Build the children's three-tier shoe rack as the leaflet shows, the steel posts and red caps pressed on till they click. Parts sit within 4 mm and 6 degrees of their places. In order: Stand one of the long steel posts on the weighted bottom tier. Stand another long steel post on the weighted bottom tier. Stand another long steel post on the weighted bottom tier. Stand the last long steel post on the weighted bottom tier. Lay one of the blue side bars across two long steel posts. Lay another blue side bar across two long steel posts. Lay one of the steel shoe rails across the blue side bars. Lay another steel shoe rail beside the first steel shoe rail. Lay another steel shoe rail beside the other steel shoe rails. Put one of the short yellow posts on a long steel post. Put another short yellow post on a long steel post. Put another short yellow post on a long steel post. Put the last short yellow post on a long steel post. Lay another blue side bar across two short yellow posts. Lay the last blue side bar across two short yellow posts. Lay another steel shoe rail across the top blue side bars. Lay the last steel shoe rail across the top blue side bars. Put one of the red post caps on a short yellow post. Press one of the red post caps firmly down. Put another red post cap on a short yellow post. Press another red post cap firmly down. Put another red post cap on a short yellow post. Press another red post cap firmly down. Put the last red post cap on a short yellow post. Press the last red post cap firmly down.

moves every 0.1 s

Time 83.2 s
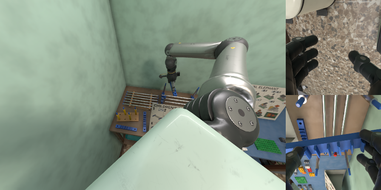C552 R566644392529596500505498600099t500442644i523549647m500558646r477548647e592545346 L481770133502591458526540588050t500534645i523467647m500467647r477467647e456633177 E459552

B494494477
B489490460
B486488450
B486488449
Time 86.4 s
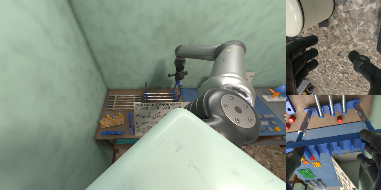C552 R587652404529596499506499600099t500442644i523549647m500558646r477548647e592548346 L481770133502591458526540588050t500534645i523467647m500467647r477467647e456633177 E459552

R500506498
R500506498
R500506499
R500508499e496506503
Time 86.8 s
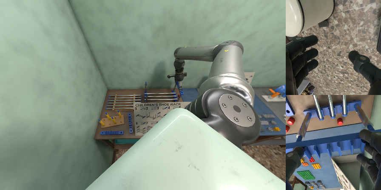C552 R587654404529596499506499600099t500442644i523549647m500558646r477548647e590549347 L481770133502591458526540588050t500534645i523467647m500467647r477467647e456633177 E459552

R499510499e497507502
R500512498
R500512498
R500510499
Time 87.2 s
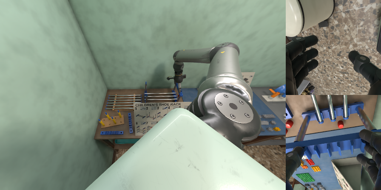C552 R587660404529596499506499600099t500442644i523549647m500558646r477548647e589551348 L481770133502591458526540588050t500534645i523467647m500467647r477467647e455633177 E459552

R500505498
hold
hold
hold
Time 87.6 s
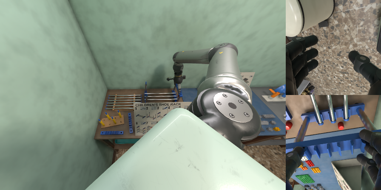C552 R587662404529596499506499600099t500442644i523549647m500558646r477548647e588552348 L481770133502591458526540588050t500534645i523467647m500467647r477467647e455633177 E459552

R500499501t500502500m500497500
R500499502t500499500m500499500
R500499503m500501500
R500499503i500501500r500501500
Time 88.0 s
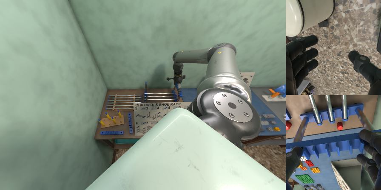C552 R587662406529596499506499600103t500439644i523549647m500559646r477548647e587552349 L481770133502591458526540588050t500534645i523467647m500467647r477467647e455633178 E459552

R499499502t500500501i500502500m500502500r500502500
R498499501t500501500i500503500m500502500r500503500
R496499500t500498500i500506500m500505500r500506500
R495498500t500496500i500512500m500508500r500512500
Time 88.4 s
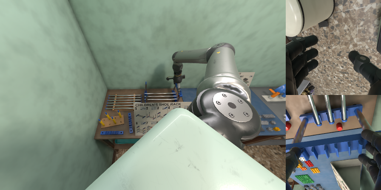C552 R586662406529596499506499600108t500436644i523554647m500561646r477552647e586552350 L481770133502591458526540588050t500534645i523467647m500467647r477467647e455633178 E459552

R495494499t500494501i500512500m500508500r500513500
R496489499t500497501m500509500r500511500
R498484500t500500501m500510499r500505500
R501483499
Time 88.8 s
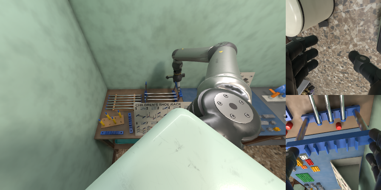C552 R584657406529596500506499600119t500433645i523564647m500569647r477564647e587551349 L481770133502591458526540588050t500534645i523467647m500467647r477467647e456633177 E459552

R501489498m500504499
Rt500501500m500498500
R500498499m500495500
Rm500495500
Rm500496500
Rm500497500
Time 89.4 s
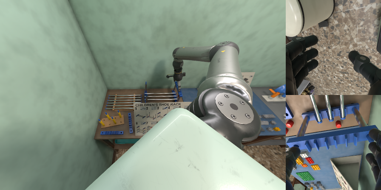C552 R585656406529596499506499600113t500434645i523564647m500565647r477564647e588550348 L481770133502591458526540588050t500534645i523467647m500467647r477467647e455633177 E459552

hold
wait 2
R490498496500498500500t500503500i500497500m500497500r500498500
R477498494500494500500t500506500i500494500m500494500r500494500
R460498492500489501500t500509500i500491500m500491500r500491500
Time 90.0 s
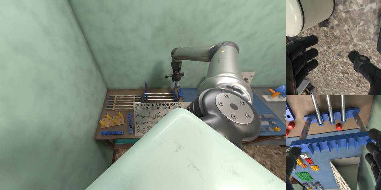C552 R580655405529596501502499600107t500437645i523561647m500561647r477562647e588550349 L481770133502591458526540588050t500534645i523467647m500467647r477467647e455633177 E459552

R448497490500485501500t500510500i500489500m500489500r500490500
R441497488500481502500t500508500i500489500m500489500r500489500
R439498487500478502500t500506500i500489500m500488500r500489500
R440498485499475502500t500506500i500489500m500488500r500489500
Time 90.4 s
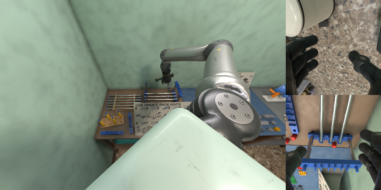C552 R556655401526596508474499597085t500446645i523548647m500548647r477549647e583550352 L481770133502591458526540588050t500534645i523467647m500467647r477467647e456633177 E459552

R441497484499473503500t500507500i500488500m500488500r500489500e481495509
R442497482499472503500t500508500i500488500m500488500r500489500
R442497480498470503500t500509500i500488500m500489500r500489500
R443498477497468502500t500509500i500489500m500490500r500488500
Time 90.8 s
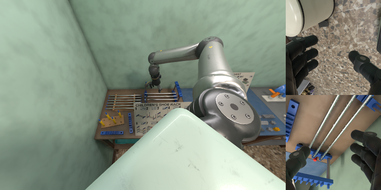C552 R529655394517597515436499577064t500453645i523535647m500534647r477537647e574548356 L481770133502591458526540588050t500534645i523467647m500467647r477467647e457633178 E459552

R445498476498467502500t500510500i500495500m500495500r500495500
R447498475498466502500t500510500i500496500m500496500r500494500e477495506
R450497473497466502500t500511500e476494507
R452497471497467502500t500501500r500498500e476496505
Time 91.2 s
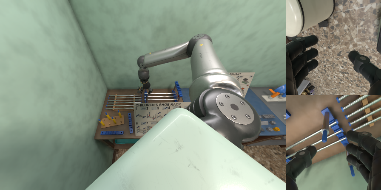C552 R506654384506598517406500535047t500464645i523528647m500528647r477529647e563547359 L482770133502591458526540588050t500534645i523467647m500467647r477467647e457633178 E459552

R454497469497467501500t500509498i500494499m500494499r500493499
R456497467497466500500t500502500i500499500m500499500r500499500
R456497464497466500500t500505500
R458498461497467500500t500506499i500498499m500498499r500498499e466496503
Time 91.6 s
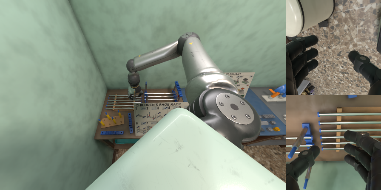C552 R488653372498599514400500490039t500468645i523525647m500525646r477526647e551546361 L482770133502591458526540588050t500534645i523467647m500467647r477467647e456633178 E459552

R459498459497466499500t500503500i500501500m500501500r500501500e462495501 Le500500500
R460498457497466499500e460497499
R460498454497467499500e457498497
R461497452498468498500r500501500e454498494
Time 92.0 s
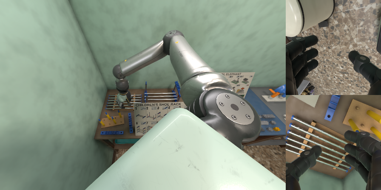C552 R467653352494600506422500437037t500472645i523526647m500526646r477526647e533544361 L482770133502591458526540588050t500534645i523467647m500467647r477467647e456633178 E459552

R463498450498469498500m500501500e452498491
R464498449498471498500e450499487
R465498449499472498500e450499484
R467501449499474498500e449502479
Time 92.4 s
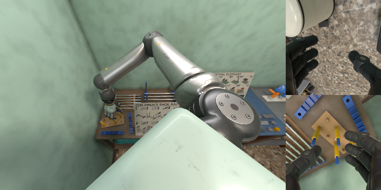C552 R453652333496600502453500412038t500471645i523526647m500527646r477527647e511544355 L482770133502591458526540588050t500534645i523467647m500467647r477467647e457633178 E459552

R469507451499477498500e452506477
R476524460499481499500e459516477
R484540473499485499500
R493550487500489500500
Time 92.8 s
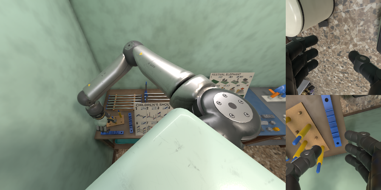C552 R440663313500600500487500401038t500471645i523527647m500527646r477527647e493550346 L482770133502591458526540588050t500534645i523467647m500467647r477467647e457633178 E459552

R499553496500491500500
R502549501500493500500
R502540501500495501500
R501529500500497501500
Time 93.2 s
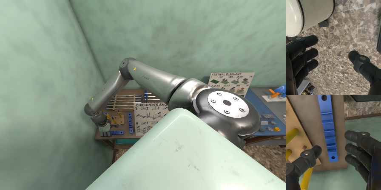C552 R439682312500600500498500400038t500471645i523527647m500527646r477527647e489565340 L482770133502591458526540588050t500534645i523467647m500467647r477467647e457633178 E459552

R501519500500498500500
R501509500
R501502500
hold
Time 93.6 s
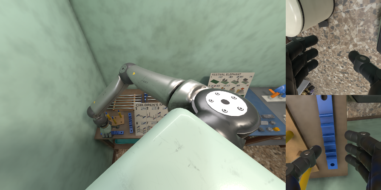C552 R439689312501600499501499400038t500471645i523527647m500527646r477527647e488568339 L482770133502591458526540588050t500534645i523467647m500467647r477467647e457633178 E459552

hold
hold
hold
R502500501
hold
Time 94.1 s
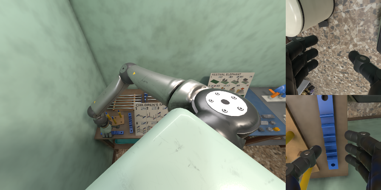C552 R440689313500600500500500400038t500471645i523527647m500527646r477527647e488568339 L482770133502591458526540588050t500534645i523467647m500467647r477467647e457633178 E459552

hold
hold
R501504501
R501509504
R500515505500499501500e504516498
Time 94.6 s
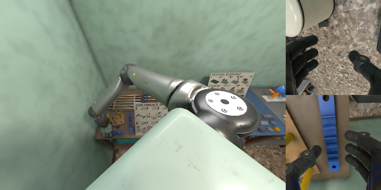C552 R440691313500600499500499400038t500471645i523527647m500527646r477527647e489570339 L482770133502591458526540588050t500534645i523467647m500467647r477467647e457633178 E459552

R500518504e506522497
R502518502e502519495
R502515500e500512495
R501510499e498510495
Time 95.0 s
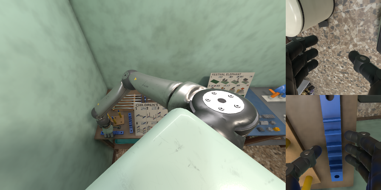C552 R439699314500600499501499400038t500471645i523527647m500527646r477527647e490577337 L482770133502591458526540588050t500534645i523467647m500467647r477467647e457633178 E459552

R501507500
hold
hold
hold
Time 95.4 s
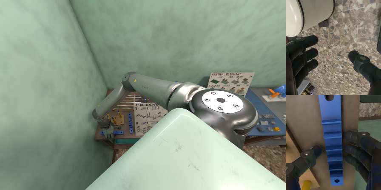C552 R439701315500600499501499400038t500471645i523527647m500527646r477527647e490579336 L482770133502591458526540588050t500534645i523467647m500467647r477467647e457633178 E459552

Rt500503500i500496500m500497500r500496500
Rt500507500i500495500m500493500r500493500
Rt500510500i500495500m500490500r500495500
Rt500505500i500495500m500495500r500495500
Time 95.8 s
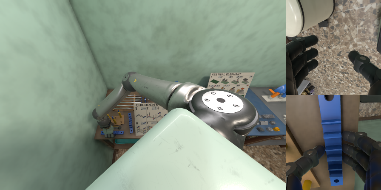C552 R439701315500600499501499400025t500478645i523522647m500520647r477522647e490579336 L482770133502591458526540588050t500534645i523467647m500467647r477467647e457633178 E459552

Rt500505500i500495500m500495500r500495500
R501500499t500501500i500499500m500499500r500499500
Rt500512496i500495498m500493498r500495498
Rt500523490i500489496m500488496r500489496
R501495500t500528486i500487495m500485494r500486495
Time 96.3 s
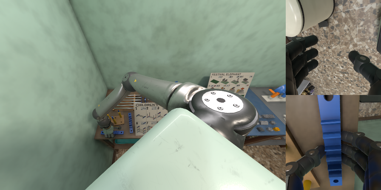C552 R439701314500600499501499400021t500480645i523519646m500519647r477519646e490579336 L482770133502591458526540588050t500534645i523467647m500467647r477467647e457633178 E459552

R501486500t500525488r500487496
R501474500500501500500t500524489
R501463500500502500500m500485495
R501454500500503500500t500523490
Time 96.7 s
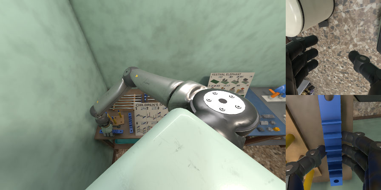C552 R440691314500600500500500400020t500481644i523519646m500519646r477519646e492572340 L482770133502591458526540588050t500534645i523467647m500467647r477467647e457633178 E459552

R501446501500503500500e505466514
R505441505500504499500e508462515
R510441511500506499500e515462517
R515445518500508500500e523465519
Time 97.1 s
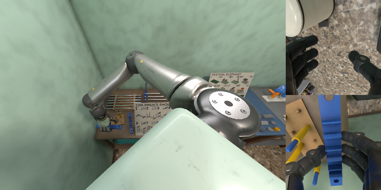C552 R442666317500600500493500400020t500481644i523519646m500519647r477519646e497557348 L482770133502591458526540588050t500534645i523467647m500467647r477467647e457633178 E459552

R520448524500510500500
R525453529500512499500t500522490i500488496m500486495
R528457533499513499500
R530461536499515500500
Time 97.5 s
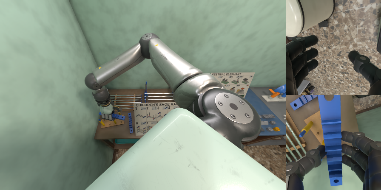C552 R451645329499600500475500403020t500481644i523519646m500519647r477519646e513544356 L482770133502591458526540588050t500534645i523467647m500467647r477467647e456633178 E459552

R532465538500517500500e543469510
R533466540500518499500e542467506
R533466540500519499500e543475504
R533468539500519499500e540475500
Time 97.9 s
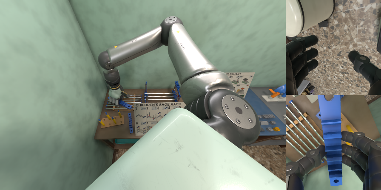C552 R465630346499600500450499414020t500481644i523519646m500519647r477519646e533532359 L482770133502591458526540588050t500534645i523467647m500467647r477467647e457633178 E459552

R533468539500519500500e539477497
R532466540500520500500e539482496
R532467539500520499500e533482494
R532467539501520499500e530484493
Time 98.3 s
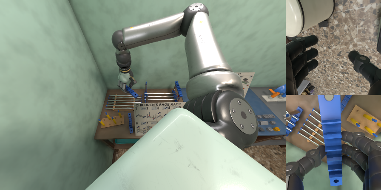C552 R480616364499600500426499432020t500481644i523519646m500519647r477519646e550523357 L482770133502591458526540588050t500534645i523467647m500467647r477467647e456633178 E459552

R532467538501520500500e527486492
R532467538500519500500e522485491
R532467539500518499500e517485491
R533469540501518499500e513485491
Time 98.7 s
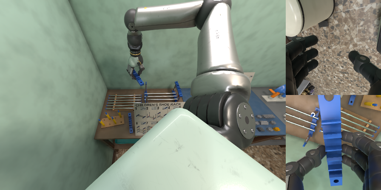C552 R494602381499600500410499457020t500481644i523519646m500519647r477519646e561516354 L482770133502591458526540588050t500534645i523467647m500467647r477467647e456633178 E459552

R535474542501518499500e510487492
R534490541501517500500e506497497
R531512537500515500500
R523534527500512499500
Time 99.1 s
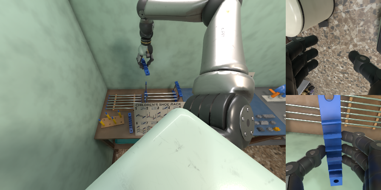C552 R507596397498600501402498479020t500481644i523519646m500519647r477519646e564515352 L481770133502591458526540588050t500534645i523467647m500467647r477467647e455633178 E459552

R511550514501508499500
R503558503501506500500
R500559498501505500500e502533509
R499558497501504500500e500537509
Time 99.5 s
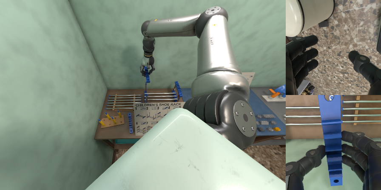C552 R512619403499600500400499491020t500481644i523519646m500519647r477519646e564528356 L481770133502591458526540588050t500534645i523467647m500467647r477467647e456633177 E459552

R499555497501503501500e499534507
R500550498501503501500e498529505
R500544498501503500500e497527504
R500534498
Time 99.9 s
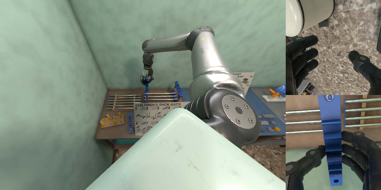C552 R512645403500600501400500497020t500481644i523519646m500519647r477519646e562541359 L482770133502591458526540588050t500534645i523467647m500467647r477467647e456633177 E459552

R499523498500501500500
R499513498
hold
hold
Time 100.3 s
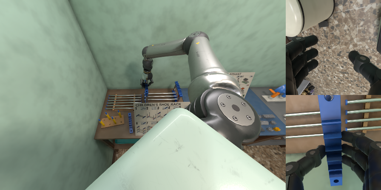C552 R512653403500600501400500498020t500481644i523519646m500519647r477519646e561545359 L482770133502591458526540588050t500534645i523467647m500467647r477467647e455633177 E459552

R500498499
hold
R500500499501500501500
R501502498501499503500
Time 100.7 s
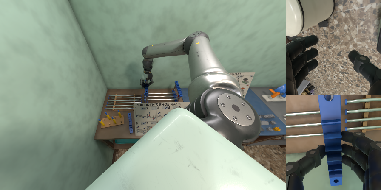C552 R512653403499600502400499498020t500481644i523519646m500519647r477519646e561545359 L482770133502591458526540588050t500534645i523467647m500467647r477467647e455633177 E459552

R502504498
R502506498500500502500
R500506499
R500506499
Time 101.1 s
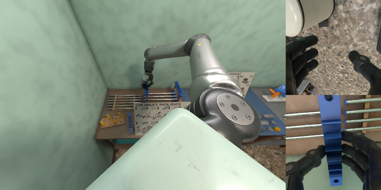C552 R512656403496600502400496497020t500481644i523519646m500519647r477519646e563547359 L481770133502591458526540588050t500534645i523467647m500467647r477467647e455633177 E459552

R499506498
R500507498
R500509498
R500513498
